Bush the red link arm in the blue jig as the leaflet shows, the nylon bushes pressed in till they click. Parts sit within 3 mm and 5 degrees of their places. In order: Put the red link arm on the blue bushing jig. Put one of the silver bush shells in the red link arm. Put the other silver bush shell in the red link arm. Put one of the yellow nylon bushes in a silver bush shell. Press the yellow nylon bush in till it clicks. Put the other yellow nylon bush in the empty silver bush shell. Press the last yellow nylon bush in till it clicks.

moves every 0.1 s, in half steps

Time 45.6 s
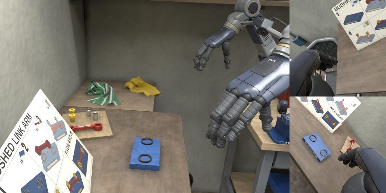C522 R567562481501600500405501469096t515488623i521606624m504606625r487607622l472604602e637570507 L545557351500600500595500531096t515512623i521394624m504394625r487393622l472396602e621560376

R504498499 L504498499
R504494499 L504494499
R503482497e498484501 L503482497e500484500
R503466497e498468501 L503466497e499468498
R504452499e496458499 L504454499e498456499
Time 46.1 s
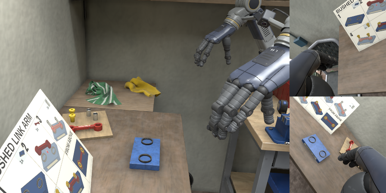C522 R567557481501600500405501469096t515488623i521606624m504606625r487607622l472604602e637566507 L545551351500600500595500531096t515512623i521394624m504394625r487393622l472396602e621556376

R504450499e496456499 L504452499e499454498
R502454499e498456501 L504454499e499456498
R502460499e500460500 L501460498e499460498
R504460499e500462500 L501460498e500460500
R504460499e500464500 L504462499e500462500
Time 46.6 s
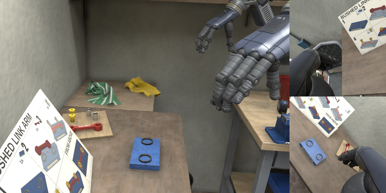C522 R567545481501600500405501469096t515488623i521606624m504606625r487607622l472604602e637554507 L545540351500600500595500531096t515512623i521394624m504394625r487393622l472396602e620544376

R504460499e498462501 L504460499e500462500
R503466497e499468498 L504466499e500466500
R503468497e501468498 L504468499e500468500
R501474498e503474497 L504474499e502472501
R504488499
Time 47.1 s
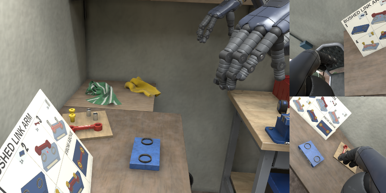C522 R567537481501600500405501469096t515488623i521606624m504606625r487607622l472604602e637545507 L545531351500600500595500531096t515512623i521394624m504394625r487393622l472396602e621535376

R504496499
hold
L503496497
hold
hold
B504499498
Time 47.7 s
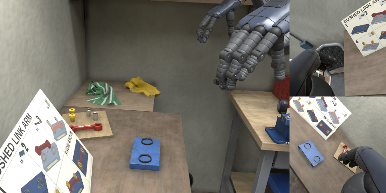C522 R567537481501600500405501469096t515488623i521606624m504606625r487607622l472604602e637544507 L545532351500600500595500531096t515512623i521394624m504394625r487393622l472396602e621535376

B511496494
B519493489
B526491485
B533489482
B539486478
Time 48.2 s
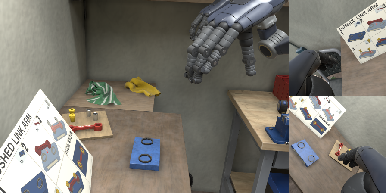C522 R561537486500600500404500473096t515488623i521606624m504606625r487607622l472604602e630544509 L534531357500600500596500527096t515512623i521394624m504394625r487393622l472396602e608535379

B544484475
B548482472
B551481471
B554480469
B556480468
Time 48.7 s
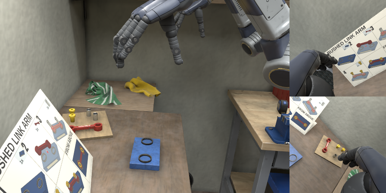C522 R541537502501600500401501484096t515488623i521606624m504606625r487607622l472604602e615544516 L500532377500600500599500516096t515512623i521394624m504394625r487393622l472396602e578535389

B556480468
B555480469
B553480470
B550481471
B546483473
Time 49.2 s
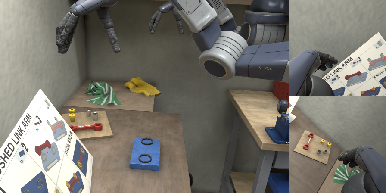C522 R524537520501600500400501496096t515488623i521606624m504606625r487607622l472604602e599544526 L467532401500600500600500504096t515512623i521394624m504394625r487393622l472396602e547535405

B542485476
B536488480
B529490483
B523492487
L507496496 B516494491
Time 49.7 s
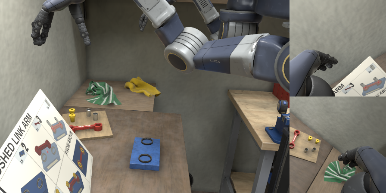C522 R514537533501600500400501503096t515488623i521606624m504606625r487607622l472604602e589544533 L449532418500600500600500497096t515512623i521394624m504394625r487393622l472396602e529535416

B508497496
hold
hold
hold
hold
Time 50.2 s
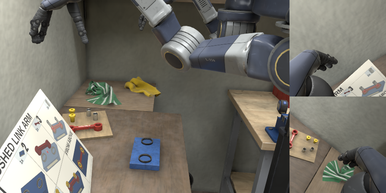C522 R514537534500600500400500504096t515488623i521606624m504606625r487607622l472604602e588544534 L448531419500600500600500496096t515512623i521394624m504394625r487393622l472396602e527535417

hold
hold
hold
hold
hold
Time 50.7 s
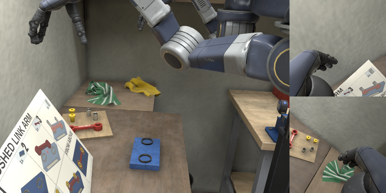C522 R513537534501600500400501504096t515488623i521606624m504606625r487607622l472604602e588544534 L447532420500600500600500496096t515512623i521394624m504394625r487393622l472396602e527535417

R503498497
Ri501500500r500489501l500498501 L501500498
Ri502500500m501500500r500458494l502476507
Ri502500500m502500500r502437467l506446496
Rm502500500r503450448l507440468
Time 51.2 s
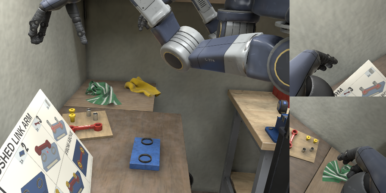C522 R513537534501600500400501504096t515488623i523605624m505606625r488561613l474576609e588544534 L447532420500600500600500496096t515512623i521394624m504394625r487393622l472396602e527535417

Rl505463455
Rl501489465
Rl500500486
Rt500501500i500498501m500499500r500501495l500501494
R493506492500504500500t500509501i500488501m500491500
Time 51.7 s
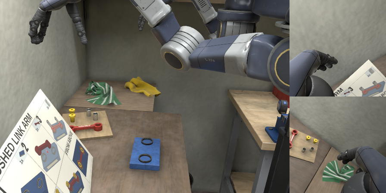C522 R513537534501600500400501504096t515488623i523605624m506606625r490539570l478538562e588544534 L447532420500600500600500496096t515512623i521394624m504394625r487393622l472396602e527535417

R483518484500510500500t500511501i500486501m500488500
R469536473500518500500t500514501i501489500m500488500
R454552463500526500500t500512500i501490500m500488500
R443560456501530502500t500513500i500489500m500488500
R441564455501532502500t500513500i500489500m500488500
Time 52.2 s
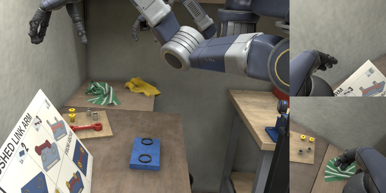C522 R502549527501600500403501523063t515507624i524585626m506587625r490540566l479539560e583550533 L447532420500600500600500496096t515512623i521394624m504394625r487393622l472396602e527535417

R441568455500532500500t500512500i500489500m500488500e461522495
R440568453500532500500t500510500i500488500m500488500e455518494
R440566453501534502500t500509500i500494500m500488500e443520491
R440566453502534501500t500507500i500494500m500495500e434520488
R440568453502534501500t500503500m500496500e431520485
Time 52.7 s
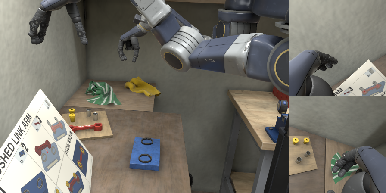C522 R485568515501600500415500552032t515523625i524571626m506569625r490540566l479539560e569556530 L447532420500600500600500496096t515512623i521394624m504394625r487393622l472396602e527535417

R439568453501534502500t500499500i500498500m500499500e427520478
R439568455500534500500t500507499i499495499m500495499r500500499l500500499e423520472
R441566455500534500500t500502500i500499500m500499500r500500499l501500500e422518467
R440566453500532500500r499500500e424518462
R440568453501532502500m500502500r500500501
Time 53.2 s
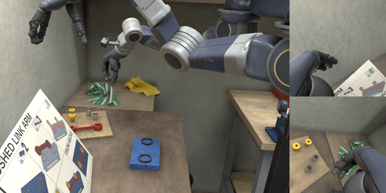C522 R468587503501600500435501576025t515527624i524567626m506567625r490540566l479539559e548561522 L447532420500600500600500496096t515512623i521394624m504394625r487393622l472396602e527535417

R441568455501534502500i500501500
R441568455500534500500
R444562458500534500500
R453556461501534502500e437502439
R459552468501528502500
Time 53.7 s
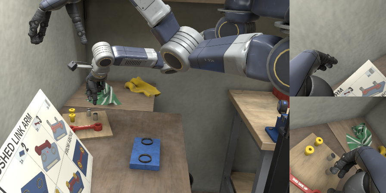C522 R451605491500600500464500593027t515526624i524568626m506568625r490540567l479539560e528565506 L447532420500600500600500496096t515512623i521394624m504394625r487393622l472396602e527535417

R463552471501520502500
R472550477500512500500
R485542486
R496526493
hold
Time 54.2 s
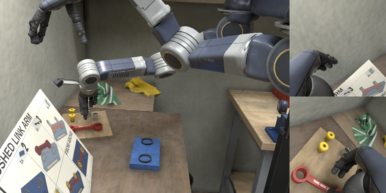C522 R444618487501600500473500596027t515526624i524568626m506568625r490540567l479539560e522567496 L447532420500600500600500496096t515512623i521394624m504394625r487393622l472396602e527535417

hold
hold
R501498498
hold
R501502498
R499516496
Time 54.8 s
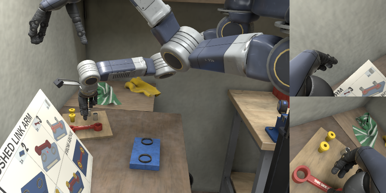C522 R444618487500600500473500596027t515526624i524568626m506568625r490540567l479539560e522567496 L447532420500600500600500496096t515512623i521394624m504394625r487393622l472396602e527535417

R499534496501498502500
R499544496
R499546496e496506487
R499538496
R501526498
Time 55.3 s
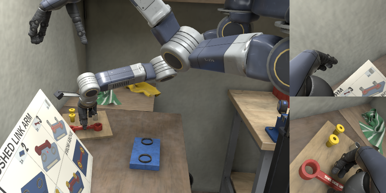C522 R443629486500600500472500596027t515526624i524568626m506568625r490540567l479539560e522569493 L447532420500600500600500496096t515512623i521394624m504394625r487393622l472396602e527535417

hold
hold
R502498499
hold
Rt500506500i500494500m500496500
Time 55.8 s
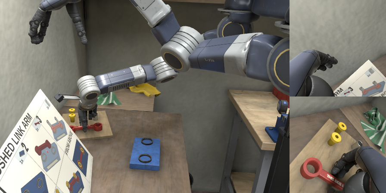C522 R443631486499600500472500596027t515526624i524568626m506568625r490540567l479539560e523570493 L447532420500600500600500496096t515512623i521394624m504394625r487393622l472396602e527535417

hold
Ri500494500m500496500
Rt500505500i500494500m500496500
Rt500504500i500494500m500496500
Rt500505500i500493500m500496500
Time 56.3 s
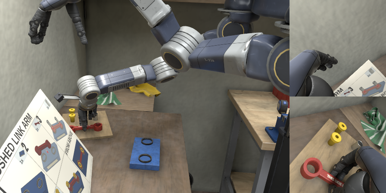C522 R443631486499600500472500596012t515533625i524559626m506562625r490540567l479539560e523570493 L447532420500600500600500496096t515512623i521394624m504394625r487393622l472396602e527535417

Rt500500499i500499499m500495500
Rm500495500
Rt500504499i499494499m501500500
Rt501514497i498490498m500498498r500500498l500500499
Rt502522493i498487496m500494496r500500497l500500497
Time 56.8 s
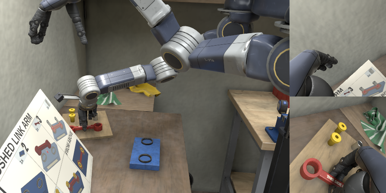C522 R443631486499600500472500596010t515533625i524558627m507559625r490540566l479539560e523570493 L447532420500600500600500496096t515512623i521394624m504394625r487393622l472396602e527535417

R503498497t503526490i497485494m499490495r500500497
R503494497r500500497l501500497
R503478497r500500497
R507458496r500500497l501501498
R523438487500498500500r500500497l500500498
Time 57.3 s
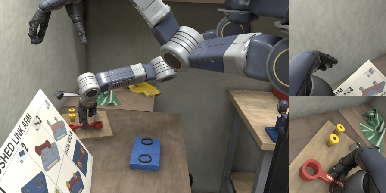C522 R444627486500600500472500596008t514534624i525557626m506559625r490540561l479539555e523570494 L447532420500600500600500496096t515512623i521394624m504394625r487393622l472396602e527535417

R539434478499494498500
R543452475500480500500r500500497l500500498e522500531
R543472475500468500500
R548484472500464500500
R555488465500464500500r499501499l500501499
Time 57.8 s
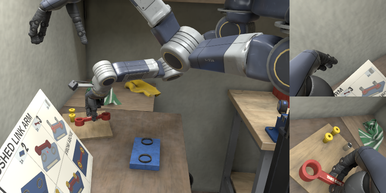C522 R455617479499600500453500588008t514534624i525557626m506559625r491540558l479540553e531571503 L447532420500600500600500496096t515512623i521394624m504394625r487393622l472396602e527535417

R562492461500464500500e543514527
R565492460500464500500e543512527
R567492460500466500500r500501499l500501499e542510523
R567492460499466498500e542508521
R567494460499464498500e542504521
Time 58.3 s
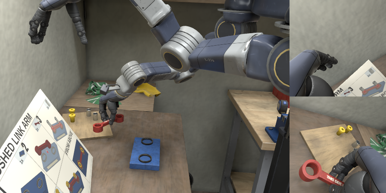C522 R472615469500600500426500567008t514534624i525557626m506559625r490541557l478541551e544575510 L447532420500600500600500496096t515512623i521394624m504394625r487393622l472396602e527535417

R567494460500464500500t505524491r500502499e540502522
R565492460500464500500e536498523
R565492460500464500500e531492522
R565492460500464500500e529488523
R562494463500464500500e526484524
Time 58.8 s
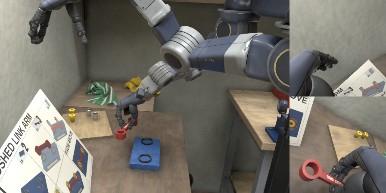C522 R490614458499600500407500538008t515534625i525557626m506559625r490543556l478541551e554574516 L447532420500600500600500496096t515512623i521394624m504394625r487393622l472396602e527535417

R555498467500464500500e520478525
R548500472499466498500
R548506472499472498500
R546514472500480500500
R534522480500490500500
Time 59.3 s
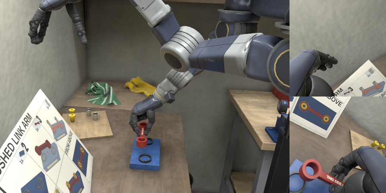C522 R504616450500600500401500510008t515534625i525557626m506559625r490543556l478541551e559570521 L447532420500600500600500496096t515512623i521394624m504394625r487393622l472396602e527535417

R519526488
R508518493
hold
hold
hold
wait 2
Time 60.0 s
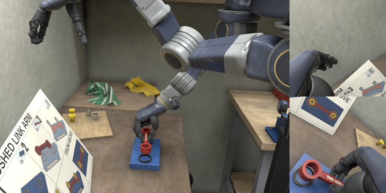C522 R506621449500600499400500509008t515534625i525557626m506559625r490543556l478541551e560571521 L447532420500600500600500496096t515512623i521394624m504394625r487393622l472396602e527535417

R503496497
hold
R503496497
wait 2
R504510499500504500500
R506524498500508500500
R506528498
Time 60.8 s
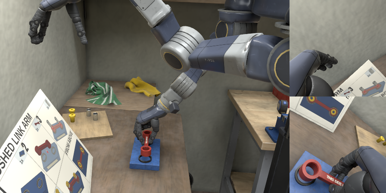C522 R507624449500600499401500512008t515534625i525557626m506559625r490543556l478541551e561572520 L447532420500600500600500496096t515512623i521394624m504394625r487393622l472396602e527535417

R504524499502504501500t506524491i496485494
R502518499
R501512498
R501506498
hold
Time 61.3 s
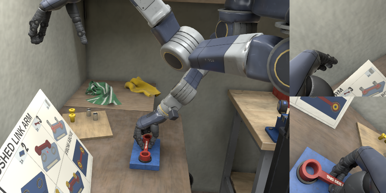C522 R507628449500600500401500514008t515534625i524557626m506558625r490543556l478541551e562574519 L447532420500600500600500496096t515512623i521394624m504394625r487393622l472396602e527535417

hold
hold
R504498499t503513496i498492497m500495497
Rt499500500i500499500m500499500
Rt500499500i500501500m500501500
Rt500497500i500502500m500503500
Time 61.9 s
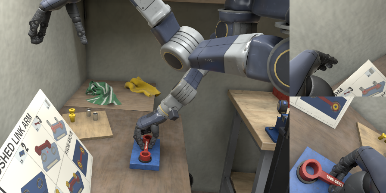C522 R507628449500600500401500514011t515533625i525558627m507559625r490543556l478541551e562573519 L447532420500600500600500496096t515512623i521394624m504394625r487393622l472396602e527535417

Rt501497499i499503499m500504499
Rt500495500i500510500m500506500r500499502l500499501
R501500498t500497500i500507499m500503500r500497503l501497503
Ri500503499r500498506l501498505
Rr500499504l500499503
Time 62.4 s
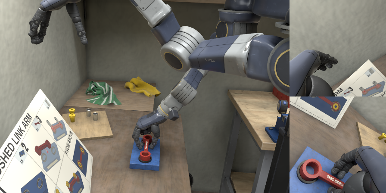C522 R507629449500600500401500514022t515528625i524566626m507565625r490540559l479539554e562574519 L447532420500600500600500496096t515512623i521394624m504394625r487393622l472396602e527535417

Ri500498500l500500502
R502488499r500500502l500500502
R500468500t500501500
R486454517t500496500i500505500m500505501r500500502
R464454542499500498500r500500502l501500502e502460529
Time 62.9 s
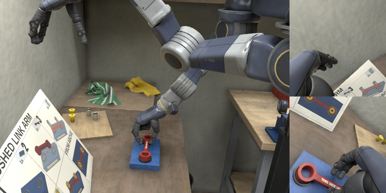C522 R505623451500600500401500514023t515528625i524566626m507566625r490540563l478539557e562572520 L447532420500600500600500496096t515512623i521394624m504394625r487393622l472396602e527535417

R445462562m500504500r500500502e506448536
R434476573r500500502e510448535
R429488577l500500501e507452531
R429492579e503456524
R429492579e497458520
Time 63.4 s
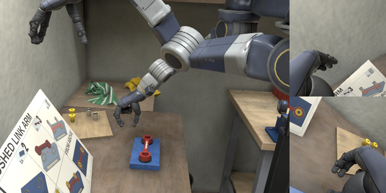C522 R487617471501600500401501514030t515524625i524570626m507570625r490540566l479539559e563558529 L447532420500600500600500496096t515512623i521394624m504394625r487393622l472396602e527535417

R429490579e492458517
R429490577e487462512
R429492579e481468507
R429494579e474468505
R429494579e470468503
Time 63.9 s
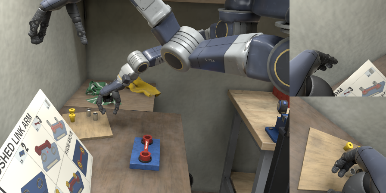C522 R467615494501600500401501514030t515524625i524570626m507570625r490540566l479539560e558548532 L447532420500600500600500496096t515512623i521394624m504394625r487393622l472396602e527535417

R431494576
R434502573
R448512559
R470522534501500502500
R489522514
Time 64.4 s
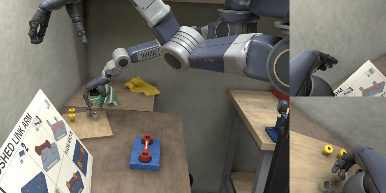C522 R451618511501600499401501514030t515524625i524570626m507570625r490540566l479539560e550546530 L447532420500600500600500496096t515512623i521394624m504394625r487393622l472396602e527535417

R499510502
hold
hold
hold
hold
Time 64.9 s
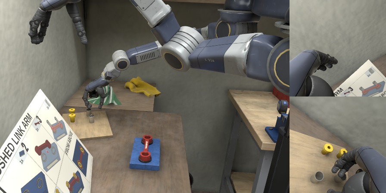C522 R451619512500600500401501514030t515524625i524570626m507570625r490540566l479539560e550547529 L447532420500600500600500496096t515512623i521394624m504394625r487393622l472396602e527535417

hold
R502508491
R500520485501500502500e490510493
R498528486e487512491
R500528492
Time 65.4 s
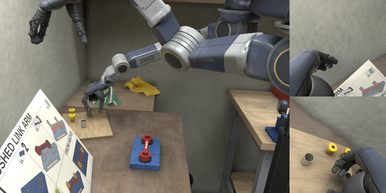C522 R450623510500600500401500514030t515524625i524570626m507570625r490540566l479539560e548548528 L447532420500600500600500496096t515512623i521394624m504394625r487393622l472396602e527535417

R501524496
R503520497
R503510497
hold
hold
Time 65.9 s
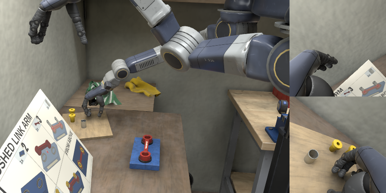C522 R450628510500600500401500514030t515524625i524570626m507570625r490540566l479539560e548551527 L447532420500600500600500496096t515512623i521394624m504394625r487393622l472396602e527535417

R501482498
R501466498
R502446499
R501432498e497458511
R503428497e497454511
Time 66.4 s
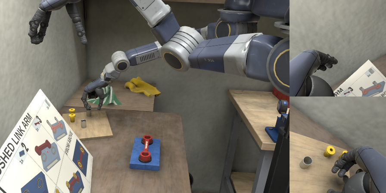C522 R450617509499600500401500514030t515524625i524570626m507570625r490540566l479539560e549545529 L447532420500600500600500496096t515512623i521394624m504394625r487393622l472396602e527535417

R503432497
R501446498
R499462498
R501480498
hold
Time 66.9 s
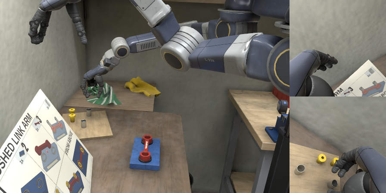C522 R450605509500600500401500514030t515524625i524570626m507570625r490540566l479539560e549539531 L447532420500600500600500496096t515512623i521394624m504394625r487393622l472396602e527535417

hold
R497508488
R490520474502500499500
R481534457
R477546448
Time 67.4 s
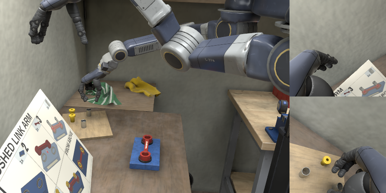C522 R447610505500600500401500514030t515524625i524570626m507570625r490540566l479539560e545542529 L447532420500600500600500496096t515512623i521394624m504394625r487393622l472396602e527535417

R476554445e456532469
R477558448500500500500e457530467
R486554465e467526472
R497544482e484526482
R502532493
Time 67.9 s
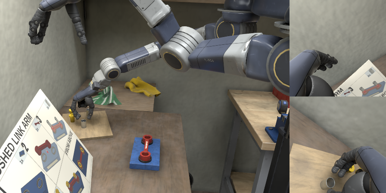C522 R442625494501600500401501514030t515524625i524570626m507570625r490540566l479539560e537549522 L447532420500600500600500496096t515512623i521394624m504394625r487393622l472396602e527535417

R503524497
R502512499
hold
hold
hold
Rt500506500i500494500m500495500
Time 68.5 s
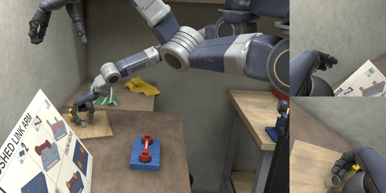C522 R442628494500600500401500514030t515524625i524570626m507570625r490540566l479539560e537552521 L447532420500600500600500496096t515512623i521394624m504394625r487393622l472396602e527535417

hold
Rt500506500i500494500m500495500
Rt500505500i500494500m500495500
Rt500505500i500494500m500495500
Rt500500499i499498499m500495500
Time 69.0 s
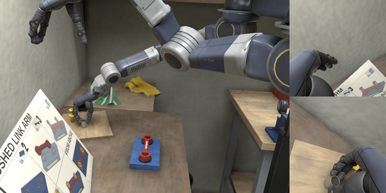C522 R442628494500600500401500514016t515531625i525562626m507562626r490540566l479539560e537552521 L447532420500600500600500496096t515512623i521394624m504394625r487393622l472396602e527535417

Rt500505498i499497498m500499499
Rt501512496i499495498m499497498r500500498l500501498
Rt502518495i499492498m499495497r500500497l501500497
Rt502517495m500494497l501500497
R501488498i498491497m500493497r500500497l501501497
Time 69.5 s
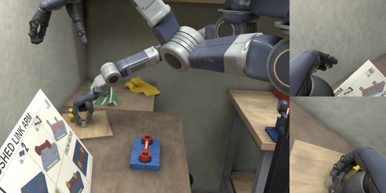C522 R442628494500600500401500514014t515533624i524561626m506562625r490540563l479539557e537552521 L447532420500600500600500496096t515512623i521394624m504394625r487393622l472396602e527535417

R501470498r500500497l501500498
R512452492r500500497l500500498
R533438484r500500497l500500498e517466522
R555440474
R577458463r500501497l500501498
